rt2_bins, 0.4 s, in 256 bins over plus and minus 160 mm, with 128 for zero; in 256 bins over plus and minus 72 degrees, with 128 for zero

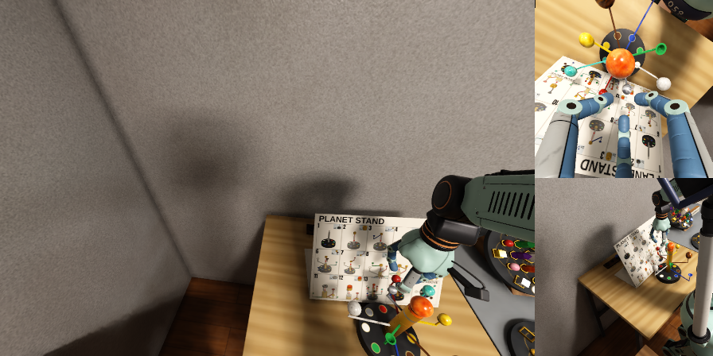R 321 -76 261, -1 0 -100, 7 100 0, 35, tips 0 -25 147, 22 13 146, -22 13 147. Base. Camera 57 221 733, 79 10 -61, 12 -99 0

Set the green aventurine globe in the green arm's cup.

0 168 102 200 130 136 128 191 128 128 128 128 128 128 128 128 128 128 128 128
